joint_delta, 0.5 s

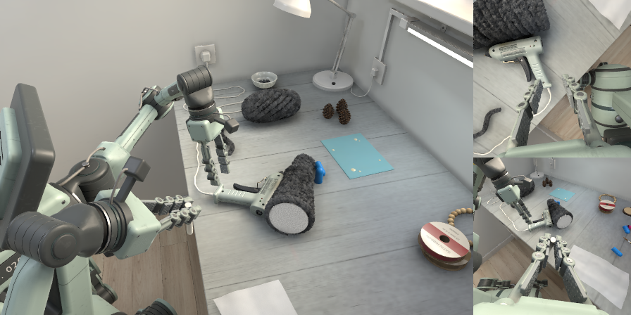R joints 92 10 -46 106 -86 78 29, 392 189 286, 4 82 -57, 95 -20 -23, 9. L joints 91 110 -48 128 -64 110 33, 283 428 133, 21 -4 -98, 13 -99 7, 43. Torso joints 173. Camera 687 -90 718, -43 64 -64, 84 53 -4

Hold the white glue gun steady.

R500500500500500500500491 L323572513495463424520500
